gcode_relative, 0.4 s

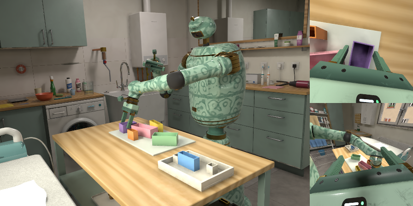R 374 -86 350, 30 95 -7, 92 -27 30, 110. L 593 48 49, 36 9 -93, 24 -97 0, 74. Base. Camera 796 1390 425, -27 -94 -19, -96 28 -5

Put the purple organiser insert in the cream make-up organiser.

T2 G91 G1 X-0.3 Y-0.1 Z-1.0 A0.0 B0.0 C0.0 S44.5
